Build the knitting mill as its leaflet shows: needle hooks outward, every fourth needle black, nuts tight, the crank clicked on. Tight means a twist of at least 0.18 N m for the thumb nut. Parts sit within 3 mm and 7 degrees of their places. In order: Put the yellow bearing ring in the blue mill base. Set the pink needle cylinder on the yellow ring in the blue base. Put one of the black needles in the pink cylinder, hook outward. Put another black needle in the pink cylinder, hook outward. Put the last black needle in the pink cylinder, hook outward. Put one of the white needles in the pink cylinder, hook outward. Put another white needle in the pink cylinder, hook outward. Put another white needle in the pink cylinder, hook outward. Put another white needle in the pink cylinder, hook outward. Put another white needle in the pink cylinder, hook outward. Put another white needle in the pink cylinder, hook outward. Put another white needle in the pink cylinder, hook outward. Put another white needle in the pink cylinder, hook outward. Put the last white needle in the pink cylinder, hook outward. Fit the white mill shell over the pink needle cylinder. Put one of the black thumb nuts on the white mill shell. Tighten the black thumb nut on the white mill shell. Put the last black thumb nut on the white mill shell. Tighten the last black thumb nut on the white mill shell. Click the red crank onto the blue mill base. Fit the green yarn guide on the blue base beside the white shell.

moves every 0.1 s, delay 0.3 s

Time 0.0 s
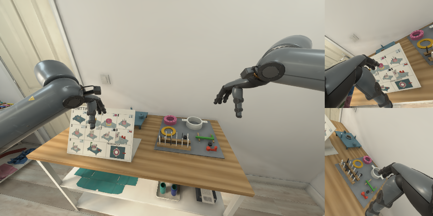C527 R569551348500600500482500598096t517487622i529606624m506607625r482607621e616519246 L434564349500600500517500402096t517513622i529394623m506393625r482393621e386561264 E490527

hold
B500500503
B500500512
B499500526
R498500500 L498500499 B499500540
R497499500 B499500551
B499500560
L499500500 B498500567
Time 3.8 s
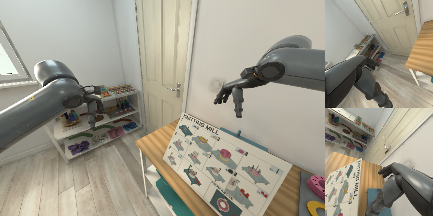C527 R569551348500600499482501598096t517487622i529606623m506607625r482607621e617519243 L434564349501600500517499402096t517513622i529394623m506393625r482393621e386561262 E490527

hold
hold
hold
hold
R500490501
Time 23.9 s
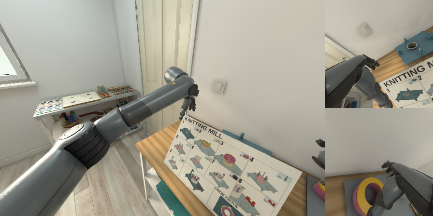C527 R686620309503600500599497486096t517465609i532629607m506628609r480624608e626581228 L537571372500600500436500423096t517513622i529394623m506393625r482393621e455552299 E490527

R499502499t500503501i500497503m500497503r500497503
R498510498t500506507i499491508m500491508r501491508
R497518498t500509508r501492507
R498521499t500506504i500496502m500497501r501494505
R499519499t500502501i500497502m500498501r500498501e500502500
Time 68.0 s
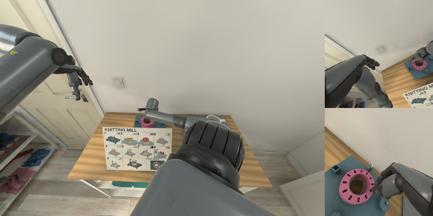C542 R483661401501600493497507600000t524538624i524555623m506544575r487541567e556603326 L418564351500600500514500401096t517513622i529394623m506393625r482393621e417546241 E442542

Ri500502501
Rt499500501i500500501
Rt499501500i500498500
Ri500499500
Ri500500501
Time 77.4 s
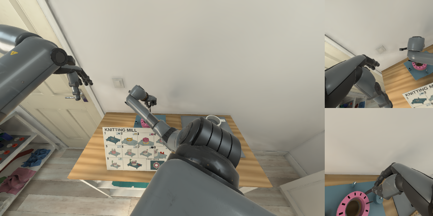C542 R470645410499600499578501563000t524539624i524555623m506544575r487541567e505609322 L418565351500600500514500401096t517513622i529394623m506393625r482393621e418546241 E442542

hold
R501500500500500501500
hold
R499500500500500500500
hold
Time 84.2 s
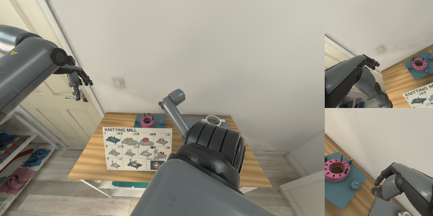C542 R522633387502600501477499597000t524535624i525558624m506544575r487541567e559621288 L418565351500600500514500401096t517513622i529394623m506393625r482393621e417546241 E442542

R544525466499468501500
R541530465499469501500
R540533465499470500500e517481479
R539534465499470500500e513485486
R539534465499470500500e512486492
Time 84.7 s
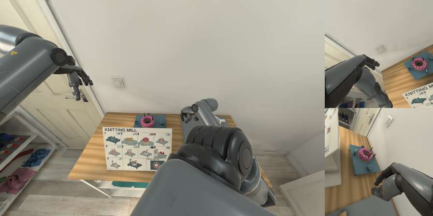C542 R547644369501600502424499565000t524535624i525558624m506544575r487541567e580607268 L418565351500600500514500401096t517513622i529394623m506393625r482393621e417546241 E442542

R538532466499470500500e512487498
R537531468499471500500
R528528475499477500500
R517523484499486499500
R508514492499493499500
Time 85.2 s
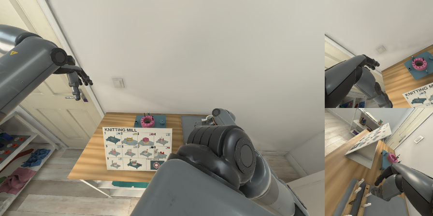C542 R567661351500600501401500516000t524535624i525558624m506544575r487541567e586600263 L418564351500600500514500401096t517513622i529394623m506393625r482393621e417546241 E442542

hold
hold
hold
R500500500t500496500i500502501
Ri500504501
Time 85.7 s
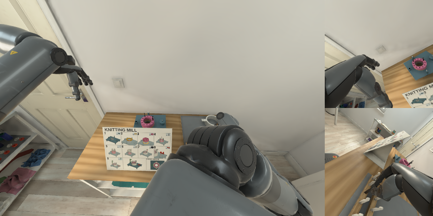C542 R572667346500600500400500502000t524535624i525558624m506544575r487541567e587599265 L418564351500600500514500401096t517513622i529394623m506393625r482393621e417546241 E442542

hold
hold
Ri500501500
hold
hold
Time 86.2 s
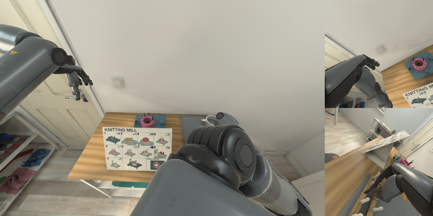C542 R572668346501600500400501502006t524531624i525563625m506544575r487541567e587599265 L418564351500600500514500401096t517513622i529394623m506393625r482393621e417546241 E442542

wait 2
R498507500500501500500
R496513499500502501500
R496515499
R498514499
hold
R500502500
hold
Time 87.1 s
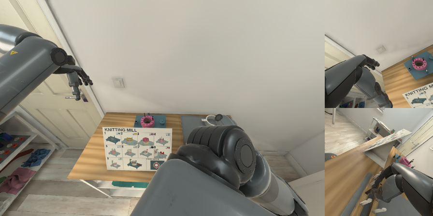C542 R571673346500600500400500504006t524531624i525563625m506544575r487541567e585601265 L418564351500600500514500401096t517513622i529394623m506393625r482393621e417546241 E442542

hold
Rt500504501i500497500
Rt500505500i500494498
R500500500t500506500
Rt500506499i499494498
Ri499495498
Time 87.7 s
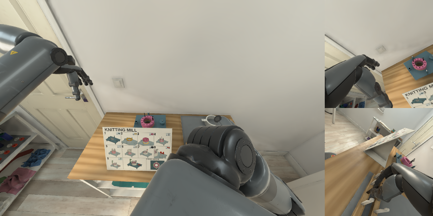C542 R571674346500600500400500504000t524534624i525558624m506544575r487541567e585602265 L418564351500600500514500401096t517513622i529394623m506393625r482393621e417546241 E442542

hold
Rt500504499i499495498
Rt501506498
Rt501508498i500496499
Rt501509497
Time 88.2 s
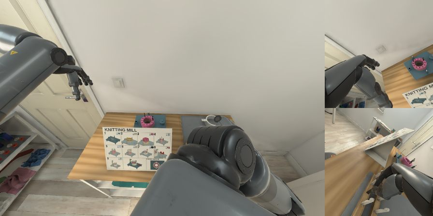C542 R571674346500600500400500504000t524537624i524555622m506544575r487541567e585602265 L418564351500600500514500401096t517513622i529394623m506393625r482393621e417546241 E442542

Rt501509497
hold
R500499500
R500496500
R500492500
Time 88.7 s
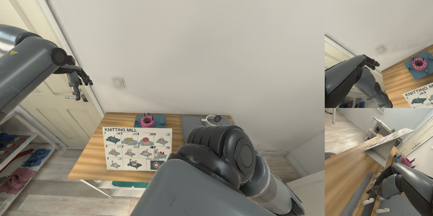C542 R571674346500600500400500504000t525540623i524556623m506544575r487541567e585602265 L418564351500600500514500401096t517513622i529394623m506393625r482393621e417546241 E442542

R500487500
R500483499
R500480499
R500477499
R500474500
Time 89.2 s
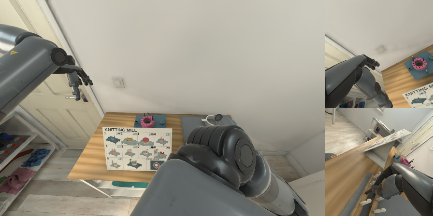C542 R571669346500600500400500504000t525540623i524556623m506544575r487541567e586600264 L418564351500600500514500401096t517513622i529394623m506393625r482393621e417546241 E442542

R498472501e498501497
R487467506500501500500e493508499
R473466511500503500500e495507504
R459477518500505500500
R448490522500507500500
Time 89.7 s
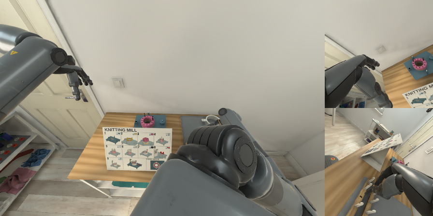C542 R569654347500600501400500505000t525540623i524556623m506544575r487541567e586599262 L418564351500600500514500401096t517513622i529394623m506393625r482393621e417546241 E442542

R443497525500507501500
R443498525501507501500
R443497525501507500500
R443497524501507500500e489511528
R443497524501507501500
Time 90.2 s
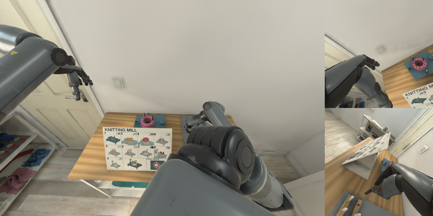C542 R539647360500600501402500518000t525540623i524556623m506544575r487541567e582606271 L418565351500600500514500401096t517513622i529394623m506393625r482393621e417546241 E442542

R443497524501507501500
R443497524501507500500
R443498524501507500500
R443498524502507500500
R444497524502507500500e465512532
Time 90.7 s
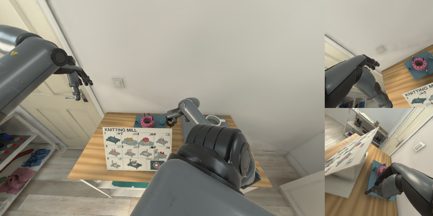C542 R508646373500600501405499530000t525540623i524556623m506544575r487541567e573612289 L418565351500600500514500401096t517513622i529394623m506393625r482393621e417546241 E442542

R444497524501507501500e461510531
R443498524501507501500e460506530
R445501523501507500500e459503528
R451505521501506500500e461502522
R469514513
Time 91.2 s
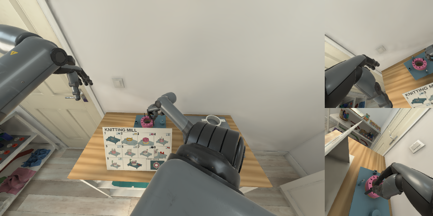C542 R480645385499600503409498541000t525540623i524556623m506544575r487541567e554617307 L418565351500600500514500401096t517513622i529394623m506393625r482393621e417546241 E442542

R487520505501501500500
R499516500
hold
hold
hold
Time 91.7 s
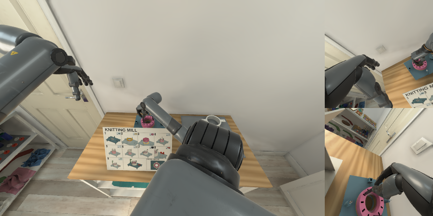C542 R466651391500600503411498546000t525540623i524556623m506544575r487541567e542618312 L418565351500600500514500401096t517513622i529394623m506393625r482393621e417546241 E442542

hold
hold
hold
hold
R501500500501500502500
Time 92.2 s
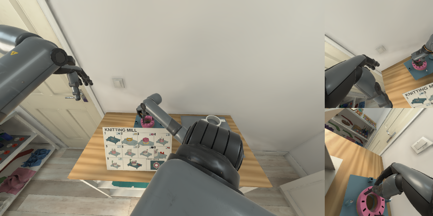C542 R466651391500600504411498546000t525540623i524556623m506544575r487541567e543618312 L418565351500600500514500401096t517513622i529394623m506393625r482393621e418546241 E442542

R502501499502500504500
R503502499502500503500
R501503500
R500503500
R500503500
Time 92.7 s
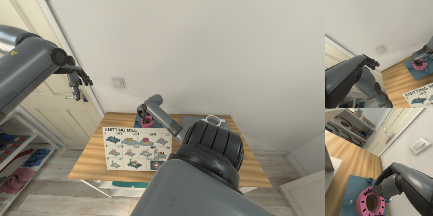C542 R466652391496600506412494546000t525540623i524556623m506544575r487541567e544619310 L418565351500600500514500401096t517513622i529394623m506393625r482393621e417546241 E442542

hold
R500501499
R500501499
R500502500
R500503500
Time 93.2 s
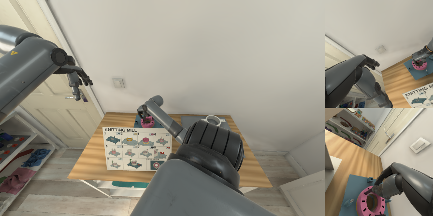C542 R466653391496600506412494546000t525540623i524556623m506544575r487541567e544619309 L418565351500600500514500401096t517513622i529394623m506393625r482393621e417546241 E442542

R500504500
R500505499
R500506499
R500506500
R500506500
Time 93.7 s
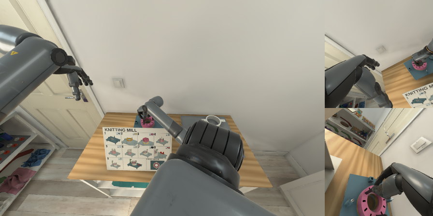C542 R466655391496600506412494546000t525540623i524556623m506544575r487541567e544619309 L418565351500600500514500401096t517513622i529394623m506393625r482393621e417546241 E442542

R500505500
R500505500
R500505499
R500506499
R500506500
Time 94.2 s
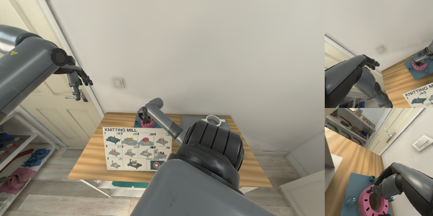C542 R466658391496600506412494546000t525540623i524556623m506544575r487541567e543620309 L418565351500600500514500401096t517513622i529394623m506393625r482393621e417546241 E442542

R500505500
R500505500
hold
hold
R500500500
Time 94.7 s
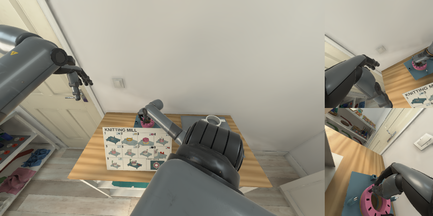C542 R466661391496600506412494546000t525540623i524556623m506544575r487541567e543620308 L418565351500600500514500401096t517513622i529394623m506393625r482393621e417546241 E442542

hold
Rt499495501i500503500
Rt499493501
Rt500494500
Rt500496500i500503500
Rt500499500i500501501
Rt500501500i500499500
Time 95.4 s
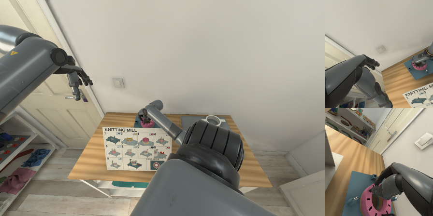C542 R466661391496600506412494546000t524535624i525558623m506544575r487541567e543620308 L418565351500600500514500401096t517513622i529394623m506393625r482393621e417546241 E442542

Ri500497500
Ri500499500
Ri500499500
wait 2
R500494499
R500487499
R500482500
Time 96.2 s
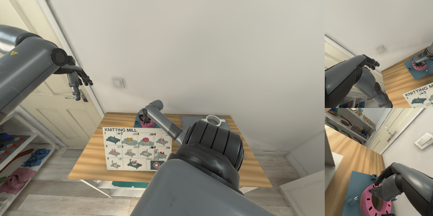C542 R466661391496600506412494546000t524534624i524558624m506544575r487541567e543620308 L418565351500600500514500401096t517513622i529394623m506393625r482393621e417546241 E442542

R502482500
R509485497500498500500
R518490494500497500500
R534498490499496500500
R548504485499494500500
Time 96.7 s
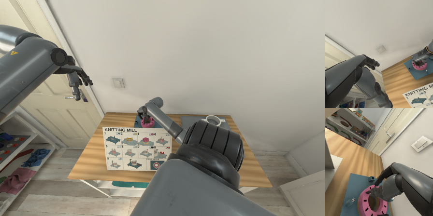C542 R468653390496600506411494545000t524534624i524558624m506544575r487541567e546619309 L418565351500600500514500401096t517513622i529394623m506393625r482393621e417546241 E442542

R556507483499493500500
R557508483499493499500e535492476
R557509483499493499500e531491476
R557509482498493499500e530489476
R557508482498493499500
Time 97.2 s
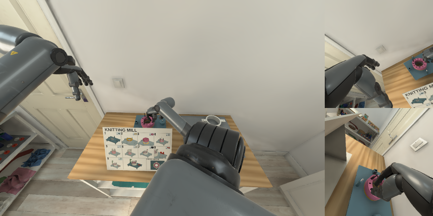C542 R492655383496600505407495536000t524534624i524558624m506544575r487541567e563616299 L418565351500600500514500401096t517513622i529394623m506393625r482393621e417546241 E442542

R557508482499492499500
R557509482499492499500
R557509483499493499500
R557508483499493499500
R557508483499493499500
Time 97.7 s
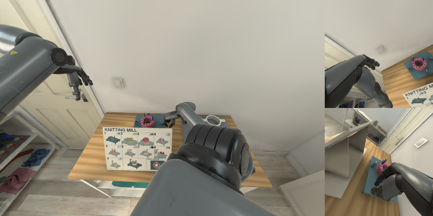C542 R521659374497600503403496524000t524534624i524558624m506544575r487541567e578609286 L418565351500600500514500401096t517513622i529394623m506393625r482393621e417546241 E442542

R557508483499493499500
R556508483499493499500
R555508483499493499500
R551508484499494498500
R537510489499495498500
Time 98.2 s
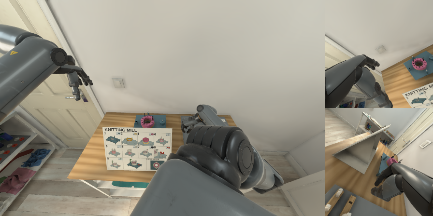C542 R552663365498600502401498511000t524534624i524558624m506544575r487541567e587601278 L418565351500600500514500401096t517513622i529394623m506393625r482393621e417546241 E442542

R522512493499497499500
R510508497
hold
hold
hold
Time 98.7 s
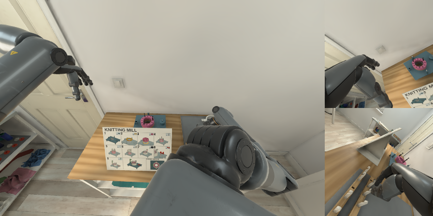C542 R572669359499600500400499502000t524534624i524558624m506544575r487541567e589598278 L418564351500600500514500401096t517513622i529394623m506393625r482393621e417546241 E442542

Rt500497500i500505501
hold
Rt500497500
hold
hold
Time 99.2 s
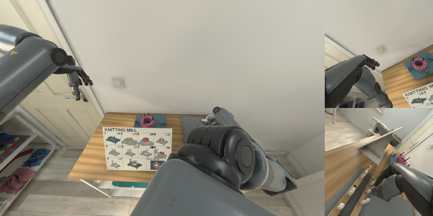C542 R572669359500600500400500502002t524533624i525560624m506544575r487541567e589598278 L418565351500600500514500401096t517513622i529394623m506393625r482393621e417546241 E442542

hold
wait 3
R500505499
R499509498500501500500
R499510499
R500509499
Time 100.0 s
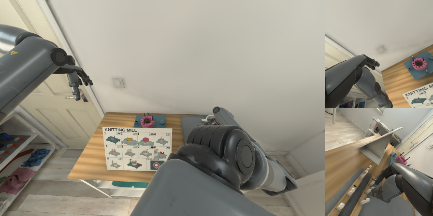C542 R572670359500600500400500503006t524531624i525562625m506544575r487541567e589598278 L418565351500600500514500401096t517513622i529394623m506393625r482393621e417546241 E442542

R500506500
hold
hold
hold
Rt500505500i500495498
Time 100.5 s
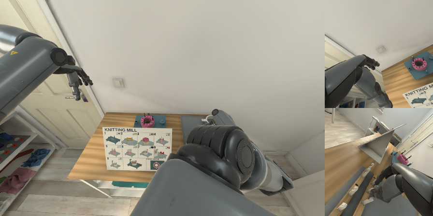C542 R572674359500600500400500503006t524531624i525562625m506544575r487541567e588600278 L418565351500600500514500401096t517513622i529394623m506393625r482393621e417546241 E442542

hold
Rt500505500
Rt500505500i500497500
Ri500497500
Ri500497500
Rt500502499i499496499
Rt501504498i500495498
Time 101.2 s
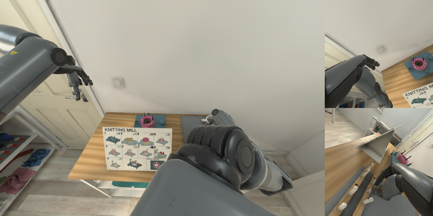C542 R572674359500600500400500503000t524537624i524557623m506544575r487541567e588600278 L418565351500600500514500401096t517513622i529394623m506393625r482393621e417546241 E442542

Ri500494498
Rt501505498
Rt501507498
Rt500508498i499494497
R500499500
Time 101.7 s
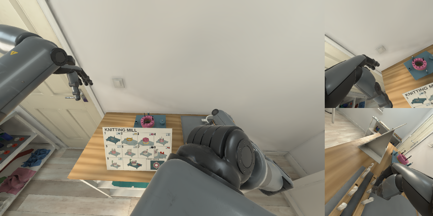C542 R572674359500600500400500503000t525538624i524554623m506544575r487541567e588600278 L418565351500600500514500401096t517513622i529394623m506393625r482393621e417546241 E442542

R500496500
R500491500
R500487499
R500483499
R500480499
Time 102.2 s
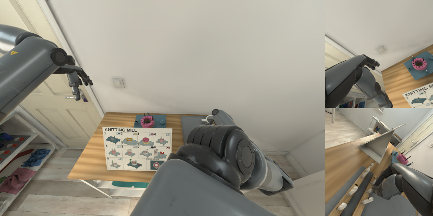C542 R572672359500600500400500503000t524538624i524555622m506544575r487541567e588599278 L418565351500600500514500401096t517513622i529394623m506393625r482393621e417546241 E442542

R500477500
R500475500
R498473501
R489467505500496500500
R478462509500492500500
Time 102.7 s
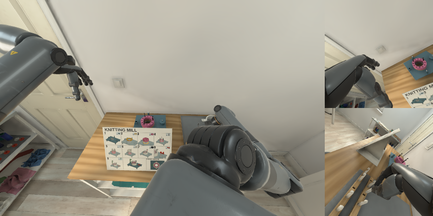C542 R572661358500600500400500503000t524538624i524554622m506544575r487541567e591596276 L418565351500600500514500401096t517513622i529394623m506393625r482393621e417546241 E442542

R462472515500487500500
R450485521500483501500
R445492524500481501500
R445493524500481501500
R445492523500481501500
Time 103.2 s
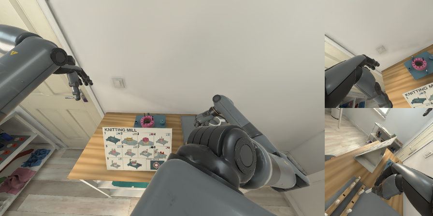C542 R557646365500600501401500485000t524538624i524554622m506544575r487541567e592593286 L418564351500600500514500401096t517513622i529394623m506393625r482393621e417546242 E442542

R445491522501481500500
R445491522501480500500
R445491522500480501500
R444492523500481501500
R445492523501481501500
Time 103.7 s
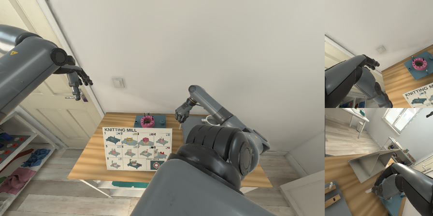C542 R527642377499600500413499450000t524538624i524554622m506544575r487541567e581594312 L418564351500600500514500401096t517513622i529394623m506393625r482393621e417546241 E442542

R445492523501481501500
R445492522501481501500
R445494522500481501500e441483537
R449499521500483501500e438483530
R464514516501488501500e448493516
